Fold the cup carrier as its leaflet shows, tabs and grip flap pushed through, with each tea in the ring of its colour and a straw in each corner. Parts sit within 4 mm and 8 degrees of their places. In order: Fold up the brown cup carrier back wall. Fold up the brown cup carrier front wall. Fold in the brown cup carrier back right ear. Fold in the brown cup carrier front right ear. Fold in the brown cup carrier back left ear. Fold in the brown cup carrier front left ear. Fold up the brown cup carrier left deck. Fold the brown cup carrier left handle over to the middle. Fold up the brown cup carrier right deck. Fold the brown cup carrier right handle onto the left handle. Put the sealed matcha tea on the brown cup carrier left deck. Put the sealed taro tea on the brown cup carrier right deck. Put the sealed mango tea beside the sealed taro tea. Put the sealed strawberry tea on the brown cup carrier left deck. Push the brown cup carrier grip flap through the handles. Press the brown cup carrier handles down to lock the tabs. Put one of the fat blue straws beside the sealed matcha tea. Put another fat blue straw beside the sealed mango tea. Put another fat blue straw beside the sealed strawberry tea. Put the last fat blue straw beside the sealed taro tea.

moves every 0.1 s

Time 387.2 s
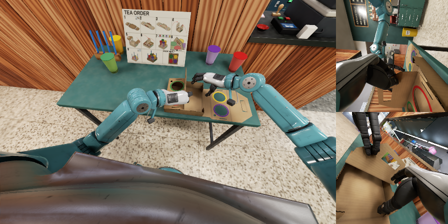C560 R540609349474592528424462553083t515498625i521596625m504596626e603579261 L517601330539565565409537518000t515462624i521452625m504449625e422605268

R501501479502481499500
R501500480502481499500
R501500480502481499500
R501501480502481499500
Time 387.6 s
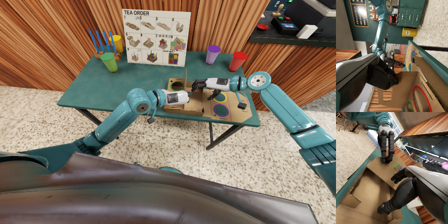C560 R540609341469592525413462532083t515498625i521596625m504596626e605579259 L517601330539565565409537518000t515462624i521452625m504449625e422605268

R501501480502481499500
R501500480502481499500
R501500479502481499500e502496502
R501500479502481499500e503495502
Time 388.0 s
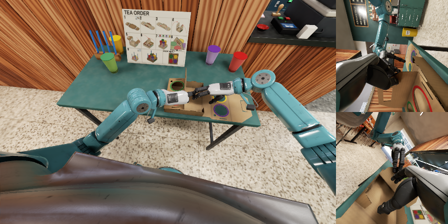C560 R541609330463591518407463502083t515498625i521596625m504596626e605578259 L517601330539565565409537518000t515462624i521452625m504449625e422605268

R501500479502482499500
R501501479502482499500
R500507480502483499500
R500515482502485499500
